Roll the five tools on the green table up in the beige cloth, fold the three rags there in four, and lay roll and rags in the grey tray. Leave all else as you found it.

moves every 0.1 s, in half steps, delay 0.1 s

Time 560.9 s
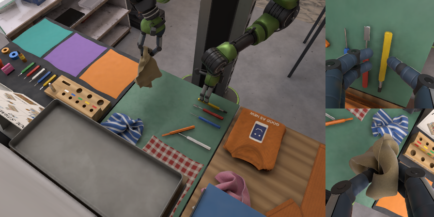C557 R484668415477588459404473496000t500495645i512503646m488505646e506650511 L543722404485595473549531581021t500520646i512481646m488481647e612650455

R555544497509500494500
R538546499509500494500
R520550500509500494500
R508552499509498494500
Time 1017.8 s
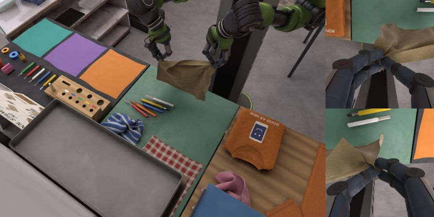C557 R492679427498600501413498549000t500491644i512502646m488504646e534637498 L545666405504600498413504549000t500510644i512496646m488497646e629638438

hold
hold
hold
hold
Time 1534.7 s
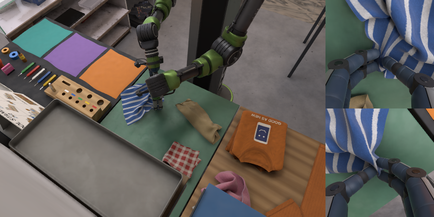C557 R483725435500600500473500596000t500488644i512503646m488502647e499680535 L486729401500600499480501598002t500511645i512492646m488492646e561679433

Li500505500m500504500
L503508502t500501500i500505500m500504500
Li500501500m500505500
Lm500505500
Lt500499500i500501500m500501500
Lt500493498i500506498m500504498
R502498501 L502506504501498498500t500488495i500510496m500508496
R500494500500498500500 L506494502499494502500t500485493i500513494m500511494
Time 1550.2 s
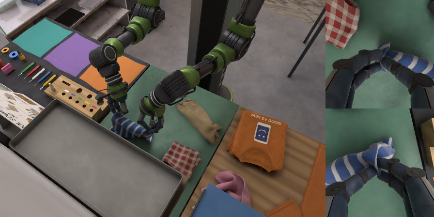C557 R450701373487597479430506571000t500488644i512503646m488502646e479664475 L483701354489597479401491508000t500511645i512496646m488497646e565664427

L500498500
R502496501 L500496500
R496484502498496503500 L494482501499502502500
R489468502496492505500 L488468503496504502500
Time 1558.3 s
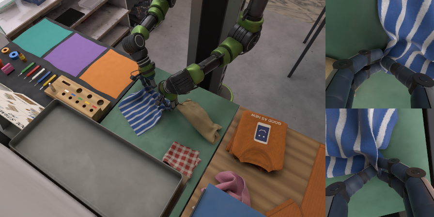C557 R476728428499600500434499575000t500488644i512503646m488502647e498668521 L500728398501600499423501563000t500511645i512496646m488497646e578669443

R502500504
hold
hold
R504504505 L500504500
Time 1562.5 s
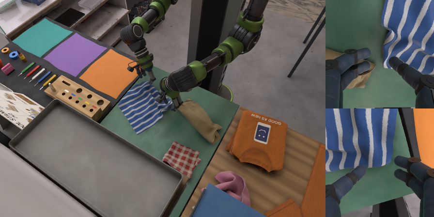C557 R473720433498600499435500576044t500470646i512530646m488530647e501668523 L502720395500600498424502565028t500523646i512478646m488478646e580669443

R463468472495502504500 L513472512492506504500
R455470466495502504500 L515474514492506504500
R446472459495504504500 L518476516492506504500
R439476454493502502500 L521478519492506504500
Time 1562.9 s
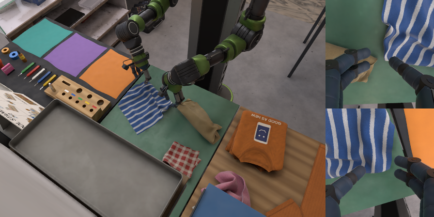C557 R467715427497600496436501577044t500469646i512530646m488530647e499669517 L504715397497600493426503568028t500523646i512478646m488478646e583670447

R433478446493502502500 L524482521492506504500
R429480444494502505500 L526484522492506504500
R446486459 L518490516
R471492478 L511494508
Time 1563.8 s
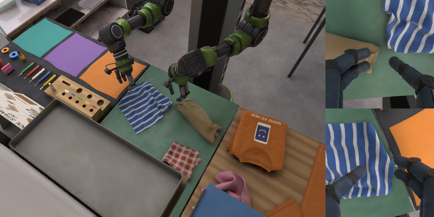C557 R453711416494599492438503578044t500469646i512530646m488530647e492670505 L509712401494599487429505570028t500523646i512478646m488478646e589670451

R498506443509508494500t500502500i500498500m500498500 L450506530502512497500
R498510443509508494500t500505499i500496500m500496500 L449508531505514496500
R498512446509508494500t500499501i500500501m500500501 L453510529505514496500
R502514451509506494500t500499500 L455512529505514496500
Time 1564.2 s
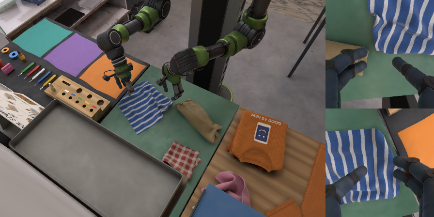C557 R452712407497600497441501581037t500473645i512527646m488527646e486669495 L500713406496599490434505575039t500529646i512472646m488472646e583670447

R503516452i500501500m500501500 L459516527505512496500
R504520455t500499500 L460518523507512498500
R505524456500502500500 L464522521508510496500
R506528459 L466524519508510496500
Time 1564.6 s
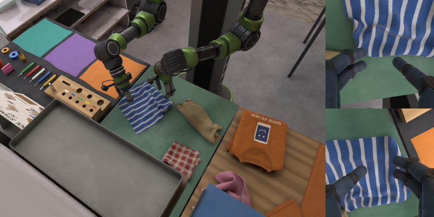C557 R452715400499600501443499582039t500471645i512528647m488528647e484668489 L494716410498600493440504580040t500529646i512472646m488472646e578669445

R506534462 L468530519508510496500
R507534465 L472530517508508496500
R506524479 L483522512
R503510490 L492510507503502500500
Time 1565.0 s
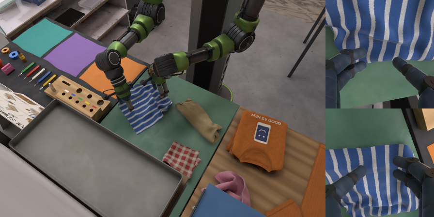C557 R453721392499600501443498582040t500471645i512528646m488528647e482667483 L487721413501600498445502583040t500529646i512472646m488472646e572668442

hold
hold
hold
R503506502t500502500i500499500m500499500 L503506502500502500500t500497499i500501500m500501500
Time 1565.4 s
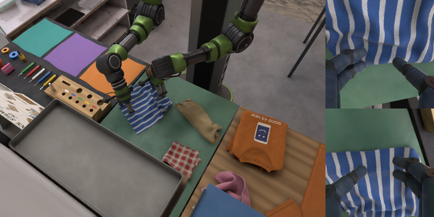C557 R453722391499600501443499582040t500471645i512528646m488528647e482667483 L487722414501600499445501584040t500529646i512472646m488472646e571668442

R504514501t500507499i500495499m500495499 L506512505t500492498i500505499m500505499
R504518501t500502500i500498500m500498500 L508518506500504500500t500497499i500502500m500502500
R503518502t500507498i500494499m500493499 L507518508500504500500t500493498i500506499m500506499
R503516502t500499500i500500501m500500501 L505518506500504500500t500503501i500499501m500499501
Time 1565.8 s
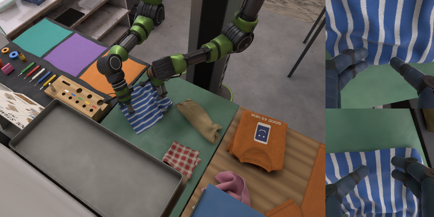C557 R454725391499600501443499582033t500475645i512525646m488525646e482667483 L487724414501600499447501585032t500524644i512475646m488475646e572668442

R503516502m500501500 L505518506500504500500
R502516501t500497501 L505518504i500498501
R502518501 L503516502m500499500
R502516501 L502516501
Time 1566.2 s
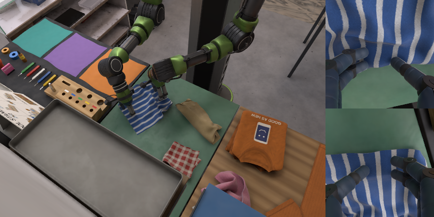C557 R454728392499600501443499582033t500475645i512525647m488525646e482667483 L488728415501600499448501586035t500526645i512474647m488474647e572668442

R502514501 L502514501t500501500
R502510501 L502510501
hold
hold
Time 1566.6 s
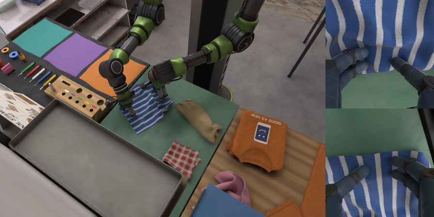C557 R454729391499600501444499583034t500474645i512525647m488525646e482667483 L488729415500600499448501586035t500526645i512474647m488474646e572668442

hold
Rt500504500i500495500m500496500 Lt500496501i500505500m500505500
hold
Rt500504500m500496500 Li500505500
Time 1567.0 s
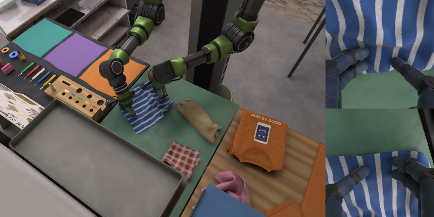C557 R454730391499600501443499582029t500477645i512523646m488523646e482667483 L488729415500600499448501586030t500524645i512477647m488477646e572668442

Rt500504500i500496500m500496500 Lt500495500i500505500m500505500
Rt500504500i500496500m500496500 Lt500495500i500505500m500505500
Rt500504500i500496500m500496500 Lt500495500i500505500
Rt500504500i500496500m500496500 Lt500495500i500505500m500505500
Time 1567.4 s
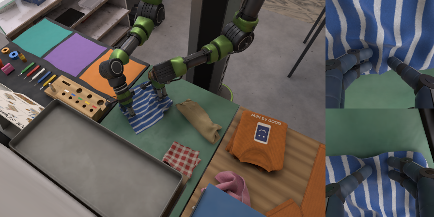C557 R454730391499600501443499582022t500480645i512519646m488519646e482667483 L488729415500600499448501586021t500520645i512481647m488482646e572668442

Rt500504500i500496500m500496500 Lt500495500i500505500m500504500
Rt500504501m500496501 Lt500496500i500505500m500504500
Rt500504501i500497501m500496501 Lt500496500i500505500m500504500
Rt500504500i500497500m500496500 Lt500496500i500505500m500504500
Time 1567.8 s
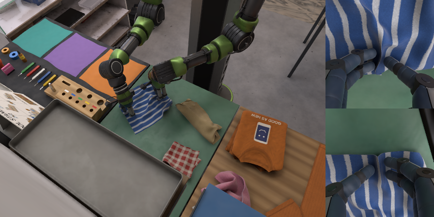C557 R454729391499600500443499582013t500484646i512514646m488515647e482667483 L488729415500600499448501586009t500514645i512488646m488487646e572668442

Rt500506500i500496501m500495500 Lt500496500i500505500m500504500
Rt500506500i500495500m500495500 Lt500496500i500505500m500504500
Rt500505500m500495500 Lt500496500i500505500m500504500
Rt500505500i500495500m500495500 Lt500496500i500505500m500504500
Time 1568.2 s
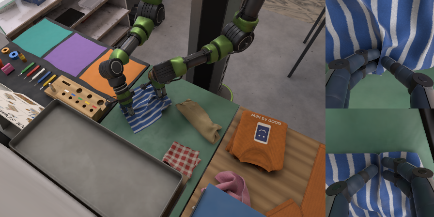C557 R454729391499600500443499582002t500490646i512509646m488509647e482667483 L488729415500600499448501586001t500510645i512493647m488490646e572668442

Rt500506500i500496500m500495500 Lt500496500i500505500m500505500
Ri500495500m500495500 Lt500501500i500506500
Rt500507499i500495500m500494500 Li500504500m500506500
Rt500502499i500494499m500493499 Lt500495498i500504498m500504498
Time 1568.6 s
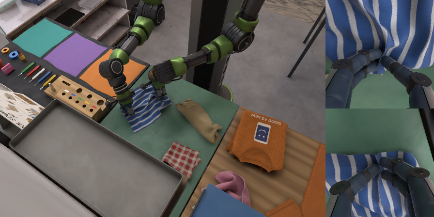C557 R454729391499600500443499582000t500491647i512508648m488507648e482667483 L488729415500600499448501586000t500512646i512495648m488493647e572668442

Rt500505498i500497499m500496499 Lt500489495i500507496m500507496
Rt500511495i500492496m500492496 L502506501t500483493i500511494m500510495
Rt500517492i500489494m500488494 Lt500482492i500513494m500512495
Rt500520490i500486493m500486493
hold
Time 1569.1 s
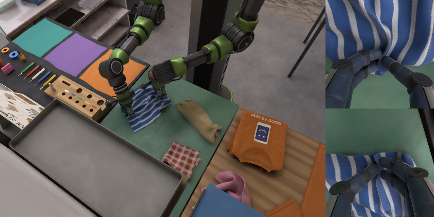C557 R454729391499600500443499582000t500491647i512507647m488506647e482667483 L488729415500600499448501586000t500510645i512495647m488493647e572668442

hold
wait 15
R499496504500500500500 L504496501
R500488503499500502500 L506486502497500500500
R500476500496502502500 L506476502496498502500
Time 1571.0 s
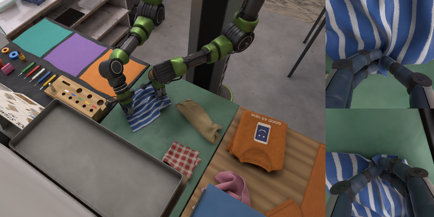C557 R454729391499600500443499582000t500493646i512506647m488505647e482667484 L488729415500600499448501586000t500508645i512495647m488494647e572668442

R501470498 L508470503t500485493m500511495
R501468498496502502500 L508470503496498502500
R501470498496500502500 L507470500496498502500
R500470497496502502500 L506470502496498502500
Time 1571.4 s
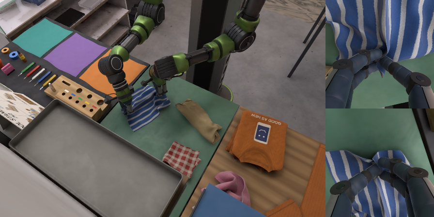C557 R454724391498600498444501583000t500493646i512506646m488505647e482667485 L489724415499600496447503585000t500508645i512495647m488494646e574669444

R500472497496502502500 L506472502496500502500
R501480498 L506480502
R502490501499500502500
R502496501
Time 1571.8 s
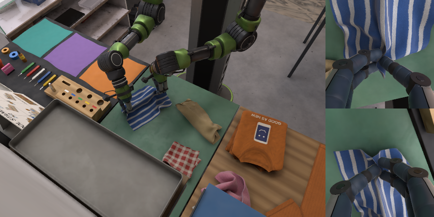C557 R454720390497600496445502583000t500493646i512506646m488505647e483668485 L490720415498600494447504585000t500508645i512495647m488494646e576669444

L502500501
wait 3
R501482498497502500500 L504482498499500502500
R502466497496504502500 L505466494496500502500
R502452494495506504500 L508452489495502504500
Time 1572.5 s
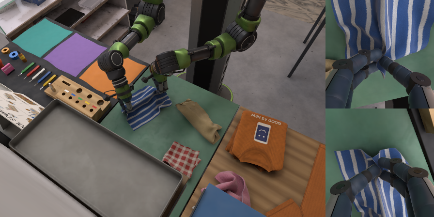C557 R454719390497600496445502584000t500493646i512506646m488505647e483668486 L490719414498600494447504585000t500508645i512495647m488494646e576669444

R503452492495506504500 L509452484
R503454490495506504500 L509454482495502504500
R502456487493506502500 L509456479493502502500
R504458485492508501500 L511458476492504501500
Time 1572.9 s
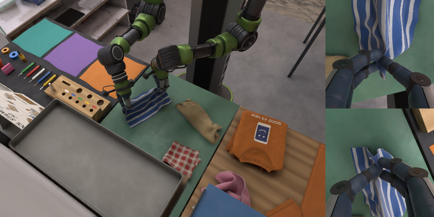C557 R454711389495600493448504585000t500493646i512506646m488505647e483668486 L491711412496600491448505585000t500508645i512495647m488494646e576669444

R503458482490508500500 L512458471491508498500
R504460481491510498500 L513460467491510498500
R505460476490510500500 L513460462490512497500
R505462474490512500500 L515464456488510499500
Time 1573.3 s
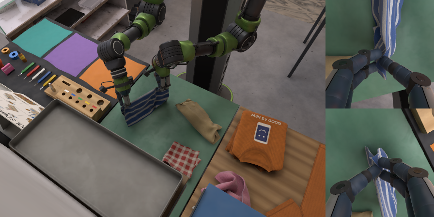C557 R454704385495599488453508588000t500493646i512506646m488505647e483668485 L493704406496599486452510587000t500508645i512495647m488494646e574669442

R507466470488510499500 L515466454488510499500
R507470470488510499500 L517472455487510500500
R507476470488510499500 L517476455484512501500
R506482469491510498500 L515482456484510501500
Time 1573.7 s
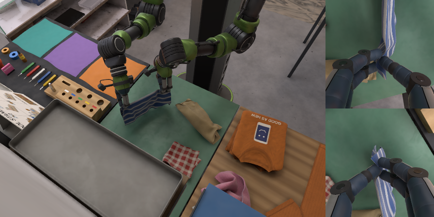C557 R455698380494598482458514590000t500493646i512506646m488505647e483667483 L495698398495598480458516589000t500508645i512495647m488494646e573668440

R507486468491510498500 L515486456486508499500
R507490468494508498500 L514490455487506500500
R509492469494508498500 L514490455487508500500
R510492467494508498500 L514492455489508502500
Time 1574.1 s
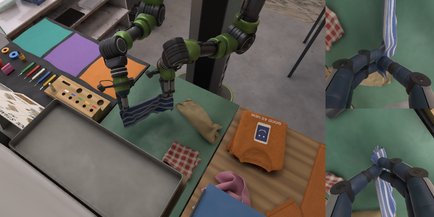C557 R456696374494597478463519591000t500493646i512506646m488505647e483666481 L497696390493596472462524589000t500507645i512495647m488494646e572668439

R511490466494508498500 L517492455488508499500
R511492466494508498500 L517494455488506499500
R509494464494506498500 L515494454488506499500
R511496463494506498500 L515496454490506500500
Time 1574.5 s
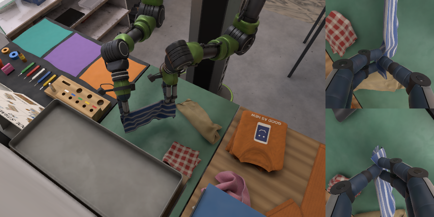C557 R458695368495597475468522592000t500493646i512506646m488505647e483666477 L500695381492594466466530589000t500507645i512495647m488494646e572667437

R511496463495506496500 L514496455490506500500
R509498474 L511498468
L505498486494502501500
hold
